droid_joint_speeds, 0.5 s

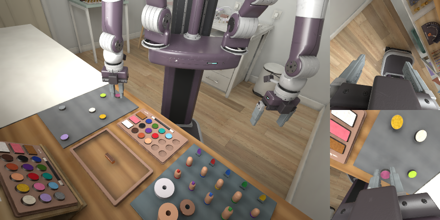R joints 36 10 42 118 -3 10 -33, 265 -342 796, -1 0 -100, -1 -100 0, 24. L joints 7 27 23 102 0 28 -7, 429 237 825, 0 0 -100, 0 -100 0, 94. Torso joints 632. Base. Camera 901 -189 1265, -76 7 -65, 2 100 8

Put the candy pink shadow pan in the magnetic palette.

[-0.68, 0.11, -0.15, -0.23, 0.02, 0.27, 0.66, 1.00, 0.00, 0.00, 0.00, 0.00, 0.00, 0.00, 0.00, 0.00, 0.000, 0.000, 0.000, 0.000]
